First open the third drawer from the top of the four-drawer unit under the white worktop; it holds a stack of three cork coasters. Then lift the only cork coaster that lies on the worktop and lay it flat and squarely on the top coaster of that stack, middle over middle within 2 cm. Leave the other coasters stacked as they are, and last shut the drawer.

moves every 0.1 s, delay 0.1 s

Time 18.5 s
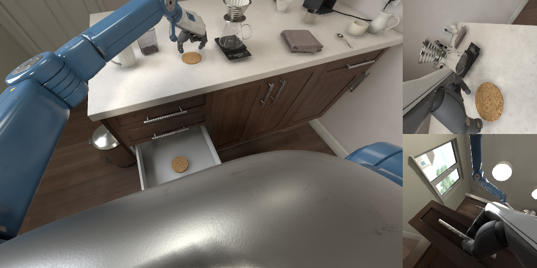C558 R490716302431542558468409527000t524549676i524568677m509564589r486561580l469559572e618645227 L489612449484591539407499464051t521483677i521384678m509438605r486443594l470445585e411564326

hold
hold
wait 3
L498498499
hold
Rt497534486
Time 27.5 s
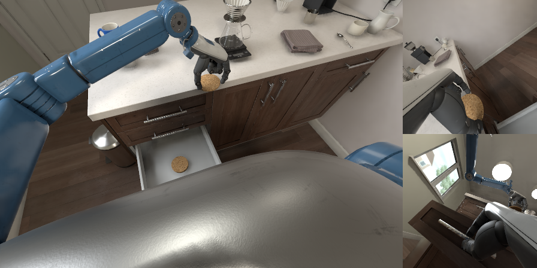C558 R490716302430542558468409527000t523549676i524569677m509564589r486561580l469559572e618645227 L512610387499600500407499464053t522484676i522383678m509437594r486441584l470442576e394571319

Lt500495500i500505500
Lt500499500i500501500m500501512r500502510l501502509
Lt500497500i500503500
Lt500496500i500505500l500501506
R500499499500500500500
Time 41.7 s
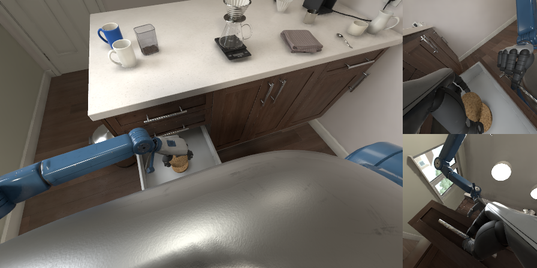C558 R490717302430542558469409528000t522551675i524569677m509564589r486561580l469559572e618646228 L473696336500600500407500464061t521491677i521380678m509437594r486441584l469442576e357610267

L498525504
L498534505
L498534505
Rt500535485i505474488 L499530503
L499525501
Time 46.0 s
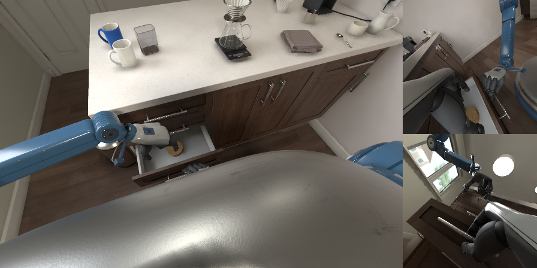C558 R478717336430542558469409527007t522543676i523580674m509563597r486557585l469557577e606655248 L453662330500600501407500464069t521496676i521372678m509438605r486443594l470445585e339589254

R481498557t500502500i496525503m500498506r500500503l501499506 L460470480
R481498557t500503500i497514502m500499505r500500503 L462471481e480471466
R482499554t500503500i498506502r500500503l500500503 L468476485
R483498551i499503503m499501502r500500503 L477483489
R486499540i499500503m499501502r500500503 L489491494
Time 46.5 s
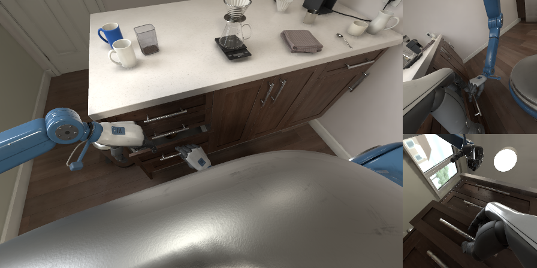C558 R468717364430541558469409527012t522546676i521598677m509560603r486557591l469555584e594660268 L436649321500600501407500464069t521496676i521372678m509438605r486443594l470445585e330577237

R490499529i499499503r500500503l501500500e486501523 L497496498
R493500519i500495501m500501502e490500517
R496499516i501490499
R496499514i501490498
R496500515i500495499
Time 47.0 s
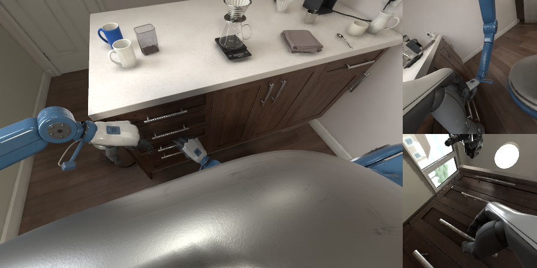C558 R464716375430541558469409527006t522546676i523585677m509562606r486557594l470555585e589660277 L435649321500600500407500464069t521496676i521372678m509438605r486443594l470445585e329576236

R497501512 L500500500
Ri498507503
Ri498511504
Ri497514504 L501499500
Ri497516504
Ri496517505
R501501503t500497500i495523505
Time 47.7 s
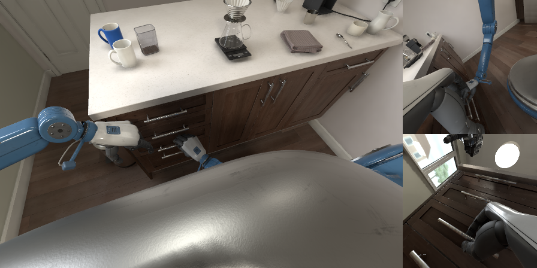C557 R463716377430541558469409527002t522546676i524577675m509562606r486557594l470555585e588660278 L434649321500600500407500464069t521496676i521372678m509438605r486443594l470445585e329576237

R503501496t500493500i495529504
R504499494t500498500i495525504
R502497496t500497500i495526502
Rt500495500i496524501
Rt500493500i497524500 L501499499
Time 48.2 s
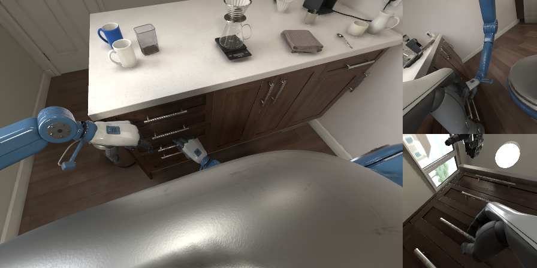C558 R465717374430542558468409528016t522541676i521595678m509562606r486557594l470555585e590660275 L435649321500600500407500464069t521496676i521372678m509438605r486443594l470445585e329576236

hold
Rt500497500
R503496499t500498500i498517500
R510496491i498516501
R518495482t500494500i499516500
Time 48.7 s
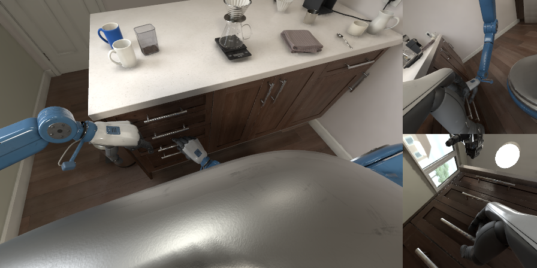C558 R466717372430542558468409527030t521535676i520610678m509562606r486557594l470555585e592660273 L435649321500600500407500464069t521496676i521372678m509438605r486443594l470445585e329576236

R523495474t500491500i501504499
R529492469i502492499
R533488465i502488500
R533486466i501490500
R526487472
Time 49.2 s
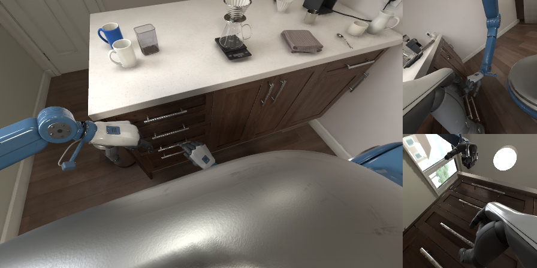C558 R479713358431543558468410528039t521526676i521610678m509562606r486557594l470555585e608655260 L435649321500600500407500464069t521496676i521372678m509438605r486443594l470445585e329576236

R516491482
R508496492
hold
hold
hold
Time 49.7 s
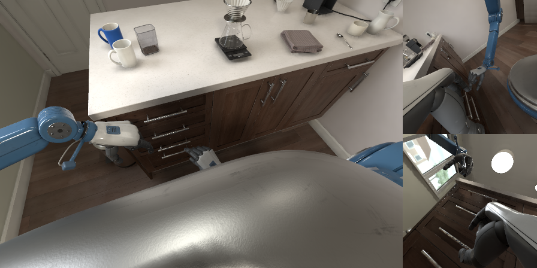C558 R485710352430542558468409528037t521526676i521607678m509562606r486557594l470555585e613653256 L434649321500600500407500464069t521496676i521372678m509438605r486443594l470445585e329576236

hold
hold
hold
hold
hold
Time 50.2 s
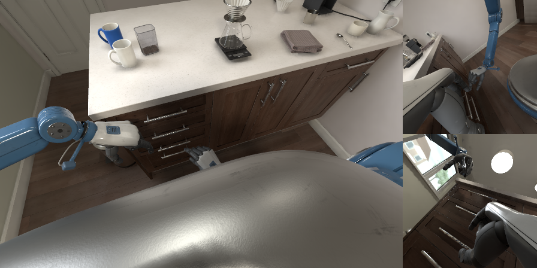C558 R485710352430542558468409527037t521526676i521607678m509562606r486557594l470555585e613653256 L435649321500600500407500464069t521496676i521372678m509438605r486443594l470445585e329576236

hold
hold
hold
hold
hold
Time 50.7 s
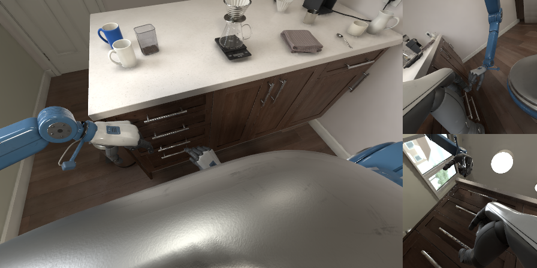C558 R485710352430542558468409527037t521526676i521607678m509562606r486557594l470555585e613653256 L435649321500600500407500464069t521496676i521372678m509438605r486443594l470445585e329576236

done
